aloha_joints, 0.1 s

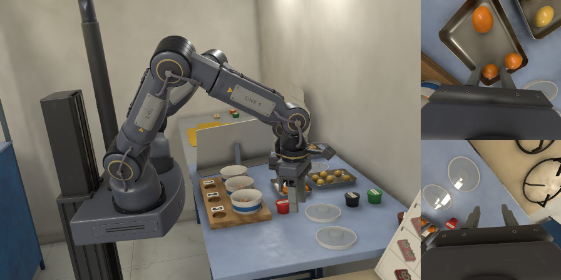R joints 12 32 2 89 -25 57 33, 502 -319 991, 1 1 -100, -50 -86 -1, 49. L joints -34 66 -25 78 6 46 72, 533 19 875, 0 0 -100, 82 -58 0, 41. Torso joints 576. Base. Camera 329 -1271 1472, -3 96 -29, 99 0 -11
[-0.597, 1.150, -0.444, 1.364, 0.109, 0.802, 1.253, 0.37, 0.208, 0.559, 0.039, 1.561, -0.432, 0.996, 0.582, 0.45, 0.576, 0.000, 0.000, 0.000]

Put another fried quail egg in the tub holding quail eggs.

[-0.597, 1.151, -0.444, 1.364, 0.109, 0.803, 1.253, 0.27, 0.208, 0.559, 0.039, 1.561, -0.432, 0.996, 0.582, 0.45, 0.576, 0.000, 0.000, 0.000]
